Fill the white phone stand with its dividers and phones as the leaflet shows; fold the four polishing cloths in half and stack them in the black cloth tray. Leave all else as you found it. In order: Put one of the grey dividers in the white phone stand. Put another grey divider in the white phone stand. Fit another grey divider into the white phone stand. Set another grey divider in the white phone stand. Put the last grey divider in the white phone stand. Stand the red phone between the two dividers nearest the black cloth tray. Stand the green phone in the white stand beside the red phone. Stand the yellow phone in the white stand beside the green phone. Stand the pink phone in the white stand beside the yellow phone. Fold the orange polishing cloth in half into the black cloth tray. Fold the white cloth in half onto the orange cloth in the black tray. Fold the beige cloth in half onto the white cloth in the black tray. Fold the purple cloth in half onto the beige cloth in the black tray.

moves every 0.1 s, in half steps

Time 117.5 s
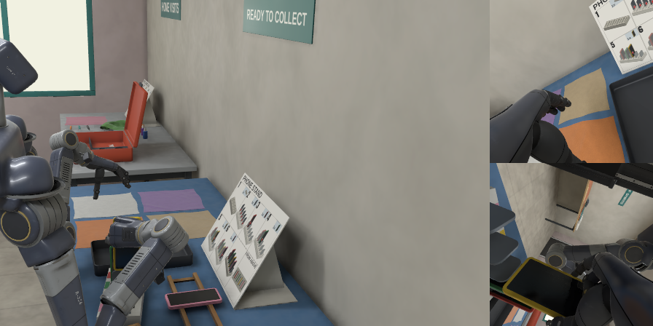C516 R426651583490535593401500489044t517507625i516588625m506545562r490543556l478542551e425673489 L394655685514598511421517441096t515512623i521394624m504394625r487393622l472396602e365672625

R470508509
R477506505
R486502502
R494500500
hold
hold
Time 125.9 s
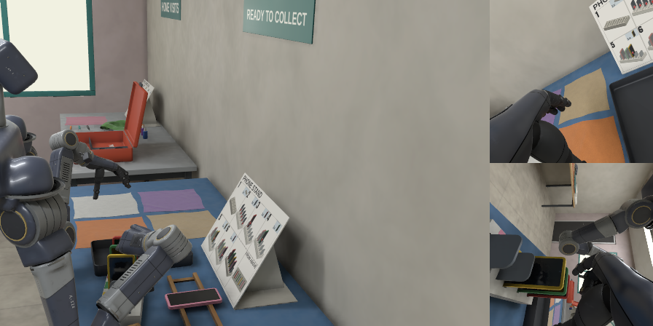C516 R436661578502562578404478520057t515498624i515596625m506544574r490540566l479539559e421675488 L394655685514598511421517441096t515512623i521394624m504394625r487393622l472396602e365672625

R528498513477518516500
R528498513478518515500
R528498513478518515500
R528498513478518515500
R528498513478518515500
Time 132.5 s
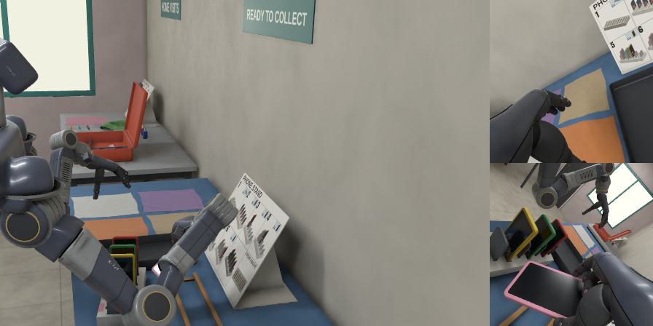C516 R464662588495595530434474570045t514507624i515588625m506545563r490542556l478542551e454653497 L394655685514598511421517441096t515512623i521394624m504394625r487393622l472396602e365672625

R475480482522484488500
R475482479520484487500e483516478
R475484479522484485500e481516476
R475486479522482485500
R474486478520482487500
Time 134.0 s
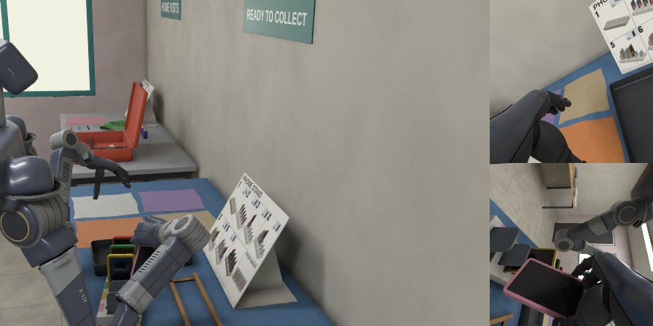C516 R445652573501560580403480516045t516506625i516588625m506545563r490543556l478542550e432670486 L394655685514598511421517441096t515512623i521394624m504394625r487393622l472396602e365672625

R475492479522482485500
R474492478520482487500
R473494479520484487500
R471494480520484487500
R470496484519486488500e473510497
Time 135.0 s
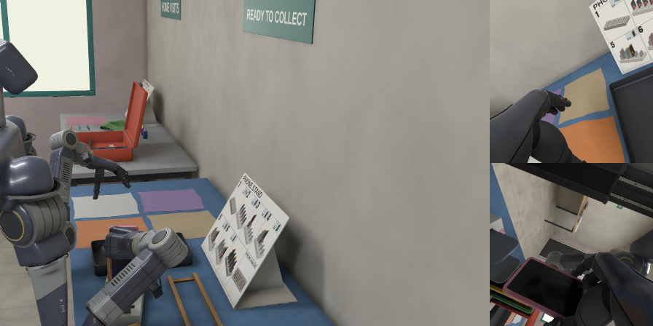C516 R427651568490534593401500489045t517507625i516588625m506545563r490543556l478542550e414677489 L394655685514598511421517441096t515512623i521394624m504394625r487393622l472396602e365672625

R474508507500500500500
R480506505
R489502502
hold
hold
hold
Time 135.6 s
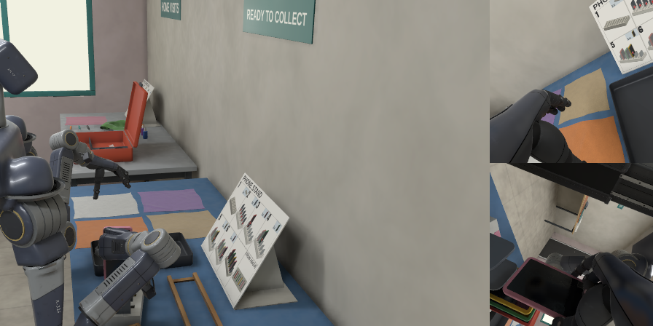C516 R424652569489534593401500489045t516507625i516588625m506545563r490543556l478542550e409678491 L394655685514598511421517441096t515512623i521394624m504394625r487393622l472396602e365672625

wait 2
R500500497t500538493i503461493
hold
R497500497
hold
R499500499
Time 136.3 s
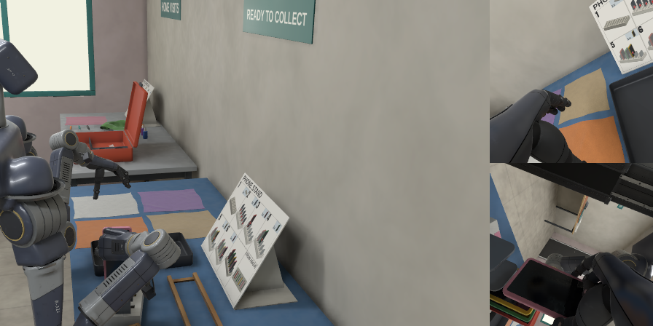C516 R424653569489534593401500489045t515507624i516588625m506545563r490543556l478542550e409678491 L394655685514598511421517441096t515512623i521394624m504394625r487393622l472396602e365672625

hold
R500506500
R500514500
R500522500501500501500
R500528500
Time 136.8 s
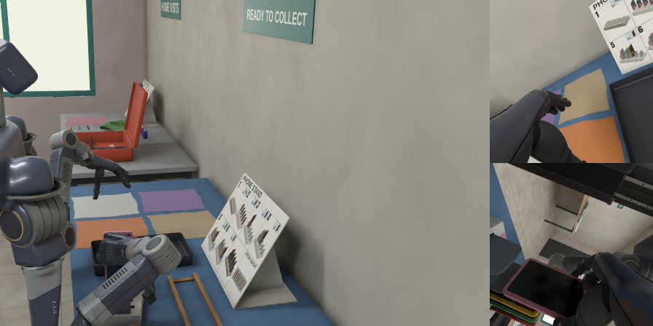C516 R424656569489533594401499489045t515507624i516588625m506545563r490543556l478542550e406679493 L394655685514598511421517441096t515512623i521394624m504394625r487393622l472396602e365672625

R499534499
R499536499
R499536499
R499532499
R499528499
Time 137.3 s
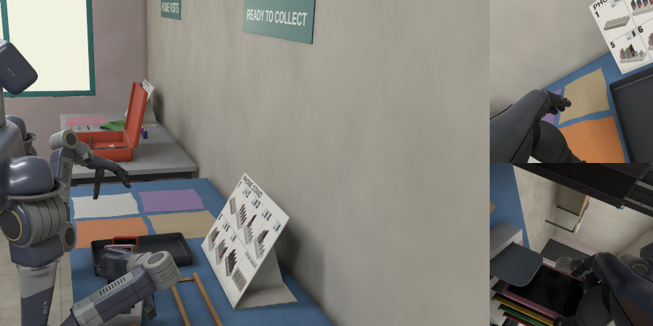C516 R424666569489533594401499489045t515507624i516588625m506545563r490543556l478542550e397680497 L394655685514598511421517441096t515512623i521394624m504394625r487393622l472396602e365672625

R499522499
R499516499
R500510497
R499506499e496498496
R499502499e499498496
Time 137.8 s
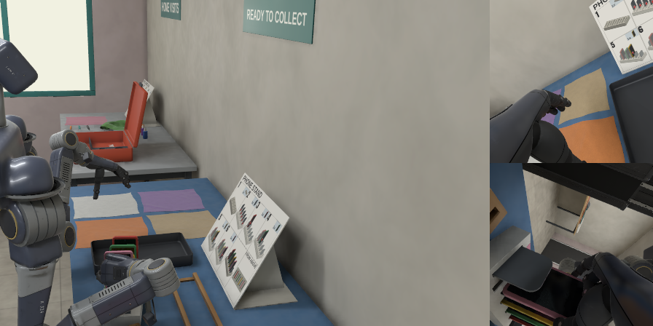C516 R424670569489533594401499489045t515507624i516588625m506545563r490543556l478542550e394679498 L394655685514598511421517441096t515512623i521394624m504394625r487393622l472396602e365672625

Re500500497
R497498500500500500500
hold
R499500499
R500502497e499500496
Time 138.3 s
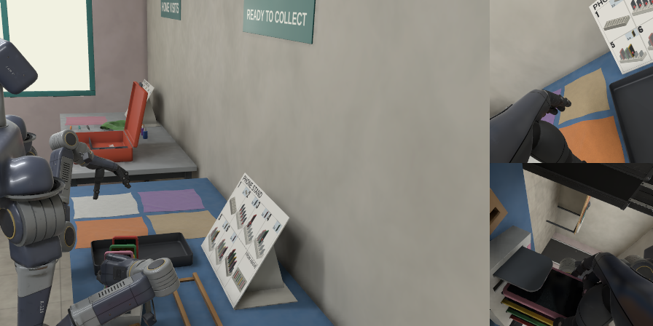C516 R424670569490533594401499489045t515507624i516588625m506545563r490543556l478542550e394679498 L394655685514598511421517441096t515512623i521394624m504394625r487393622l472396602e365672625

R500504497500502500500e498500489
R499506496e495500488
R496506496501502501500e495500483
R496508498e501498472
R496510498e507496464
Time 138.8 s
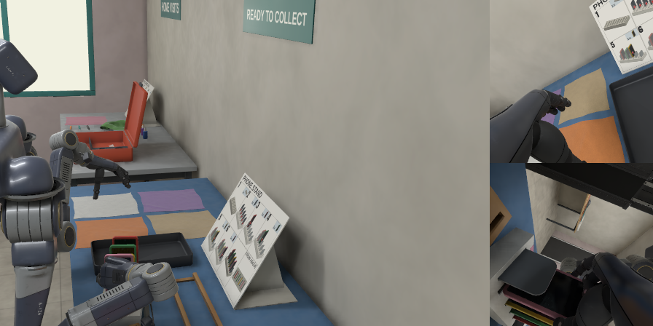C516 R424671569491533594400499491045t515507624i516588625m506545563r490543556l478542550e394679494 L394655685514598511421517441096t515512623i521394624m504394625r487393622l472396602e365672625

R497512497
R500512497
R499510499e508496471
R500508500e510496472
Rt503538493e503498486
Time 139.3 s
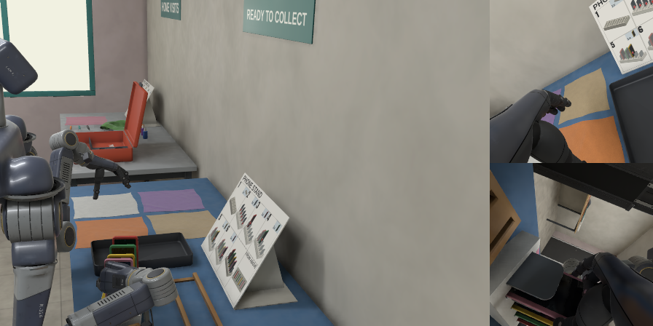C516 R424675569491533594400499491044t515507624i516588625m506545563r490543556l478542550e396678486 L394655685514598511421517441096t515512623i521394624m504394625r487393622l472396602e365672625

hold
hold
R499504499
R499510499e507496478
R499514499e508494471
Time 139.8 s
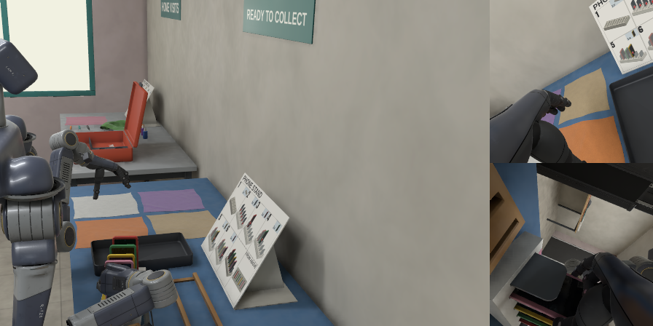C516 R424676569491533594400499491045t515507625i516588625m506545563r490543556l478542550e397677484 L394655685514598511421517441096t515512623i521394624m504394625r487393622l472396602e365672625

R499514499e508494473
R499512499e507494478
R499512499e507494480
hold
hold
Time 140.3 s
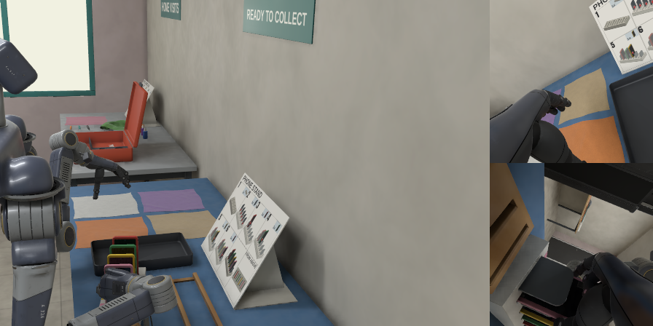C516 R424679569491533594400499491045t514507624i515588625m506545563r490543556l478542550e399676479 L394655685514598511421517441096t515512623i521394624m504394625r487393622l472396602e365672625

hold
Rt502520499i501480499
Rt501500500i500499500
Rt500498500i500501500
Rt500498500i500502500
Rt500497500i500503500
Rt501492500i501507500m500499503r500499502l500499501
Rt501493500i500507500m500499507r500498506l501498505
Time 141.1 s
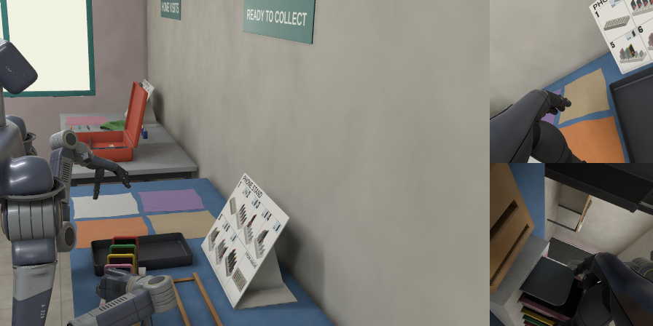C516 R424679569491533594400499491056t514499624i515596625m506544564r490542557l478541551e399676479 L394655685514598511421517441096t515512623i521394624m504394625r487393622l472396602e365672625

Rt501496500i500503500m500498507r500499504l500499504
R499500499i500499500m500500506r500499503l501498504
Rm500500505r500499505l501499504
Rl501499504
Rr500500504
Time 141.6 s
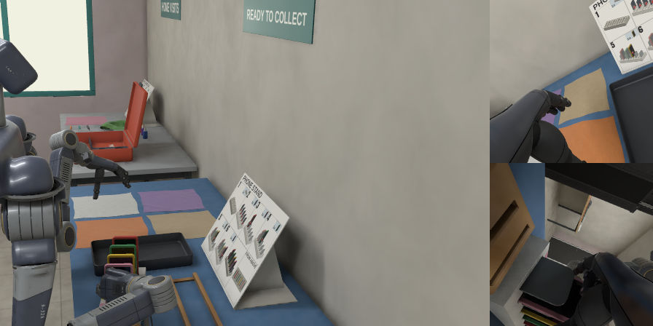C516 R424679569491533594400499491058t515497624i515596625m506543574r490540565l479539558e399676479 L394655685514598511421517441096t515512623i521394624m504394625r487393622l472396602e365672625

hold
Rl500500501
hold
hold
R499492496
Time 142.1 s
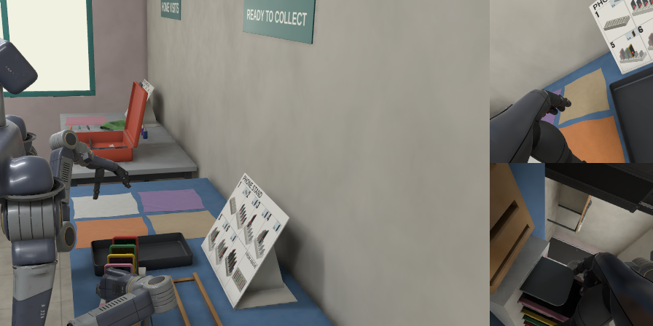C516 R424679569491533594400499491058t515497624i515596625m506543574r490540566l479539560e399676479 L394655685514598511421517441096t515512623i521394624m504394625r487393622l472396602e365672625

R500484492e509494483
R501474486e518490470
R502466479e523486463
R503456473e528478453
R504450469500502500500e534470445
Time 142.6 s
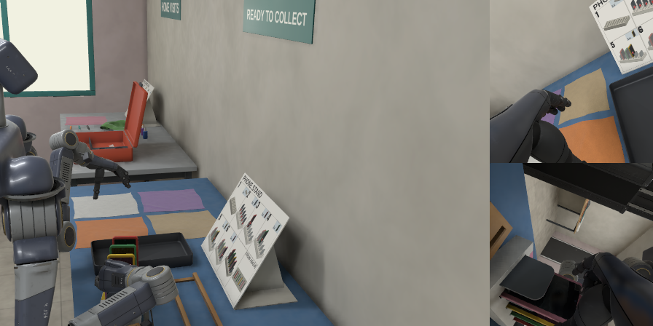C516 R425670564491533594400499491058t515497624i515596625m506543574r490540566l479539560e405672471 L394655685514598511421517441096t515512623i521394624m504394625r487393622l472396602e365672625

R504446469498506504500e523474454
R507446472495512510500
R511458482491518517500
R512472492488522519500
R511482501489522521500
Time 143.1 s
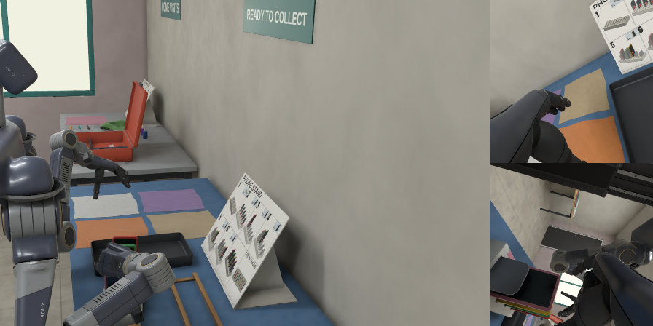C516 R428659559500540592401486507058t515497624i515596625m506543574r490540566l479539560e407668463 L394655685514598511421517441096t515512623i521394624m504394625r487393622l472396602e365672625

R511486503489522521500
R511488503488524522500
R511488503486524521500
R510490505488524519500
R511492506488524519500
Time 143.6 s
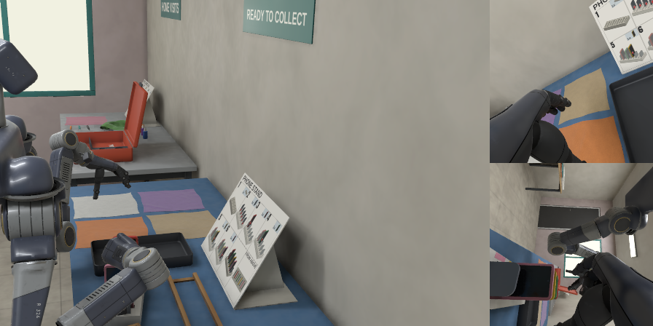C516 R431656560511552585410469531058t515497624i515596625m506543574r490540566l479539560e404668463 L394655685514598511421517441096t515512623i521394624m504394625r487393622l472396602e365672625

R511490506489522521500
R513490505489522521500
R512492508486524521500
R512492508486524521500e509494492
R511492506488522519500e510492491
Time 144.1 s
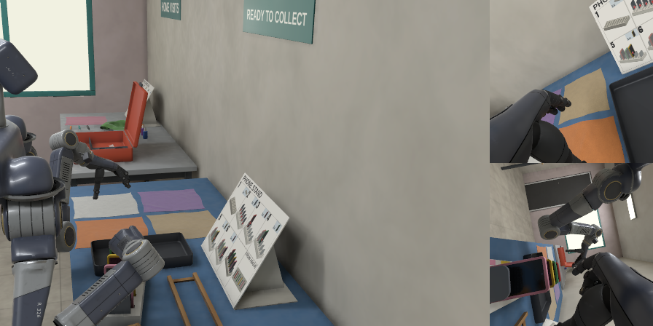C516 R435654562516565574427458553058t515497624i515596625m506543574r490540566l479539560e405668462 L394655685514598511421517441096t515512623i521394624m504394625r487393622l472396602e365672625

R513492505488524519500
R512490508489524521500
R512490508489524521500
R512492508486524521500
R512492508486522521500e525500507
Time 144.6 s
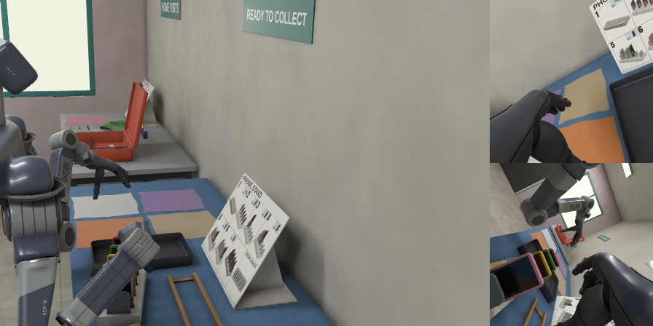C516 R439653563518576563447453571058t515497624i515596625m506543574r490540566l479539560e410666461 L394655685514598511421517441096t515512623i521394624m504394625r487393622l472396602e365672625

R512492508486522521500e526502511
R514492506486524521500e532496506
R514492506488524519500e538490500
R514492506489524521500
R512492508488524522500
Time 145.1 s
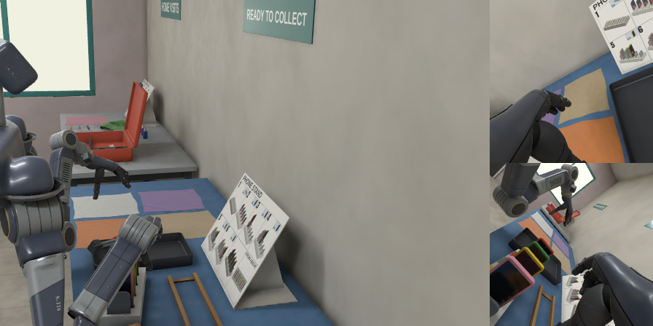C516 R443651565513587548477456587058t515497624i515596625m506543574r490540566l479539560e420665462 L394655685514598511421517441096t515512623i521394624m504394625r487393622l472396602e365672625

R512492508486524521500
R514492506488524519500
R514492506489524521500
R514492506488522522500
R514492506486522521500
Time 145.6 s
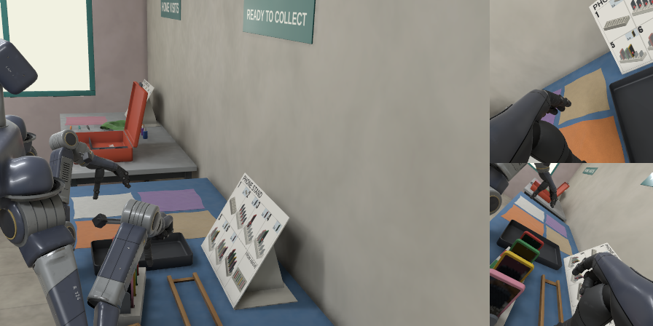C516 R447649567504594534505466594058t515497624i515596625m506543574r490540566l479539560e434659465 L394655685514598511421517441096t515512623i521394624m504394625r487393622l472396602e365672625

R515492508488524519500
R515492508488524519500
R514492506486524521500
R514494506488524522500
R512494508489522521500e540468517
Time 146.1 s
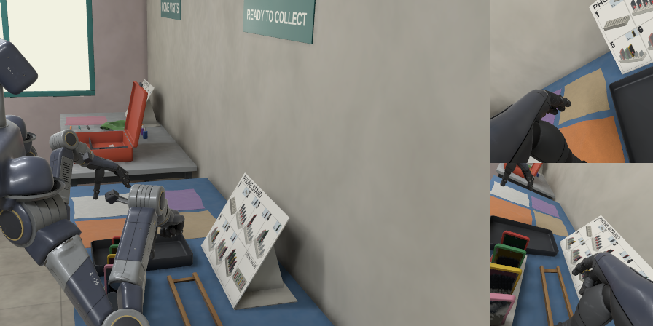C516 R451648568491597523532481593058t515497624i515596625m506543574r490540566l479539560e447651470 L394655685514598511421517441096t515512623i521394624m504394625r487393622l472396602e365672625

R514492506489522518500
R513494505488520516500
R510496505489518515500
R508496503492516512500
R507494502494512511500
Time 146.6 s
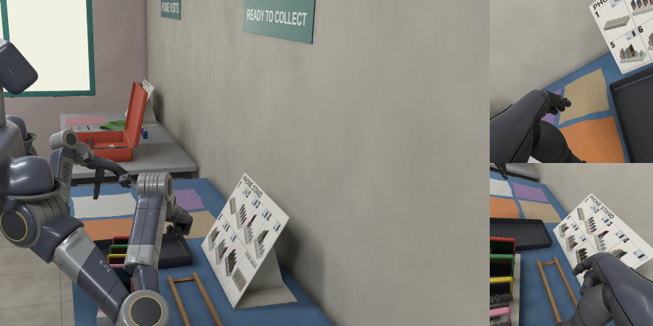C516 R454646570480597516549495587058t515497624i515596625m506543574r490540566l479539560e455644475 L394655685514598511421517441096t515512623i521394624m504394625r487393622l472396602e365672625

R504496502495510510500
R503498503495508507500
hold
hold
hold
B500501500
